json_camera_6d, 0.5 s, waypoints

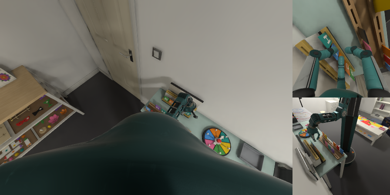R 318 115 832, 2 45 89, -99 -13 9, 23, tips 0 -20 153, 17 10 152, -17 10 152. Base. Camera 1717, 0 -47 -89
{"arm": {"position": [0.318, 0.115, 0.832], "rotation": [-0.158, 0.885, -0.438, -0.987, -0.131, 0.090], "gripper": 0.023, "thumb": [0.000, -0.020, 0.153], "index": [0.017, 0.010, 0.152], "middle": [-0.017, 0.010, 0.152]}, "base": [0.000, 0.000, 0.000]}

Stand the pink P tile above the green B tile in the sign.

{"arm": {"position": [0.213, 0.131, 0.830], "rotation": [-0.157, 0.898, -0.411, -0.987, -0.126, 0.101], "gripper": 0.023, "thumb": [0.000, -0.020, 0.153], "index": [0.017, 0.010, 0.152], "middle": [-0.017, 0.009, 0.152]}, "base": [0.000, 0.000, 0.000]}
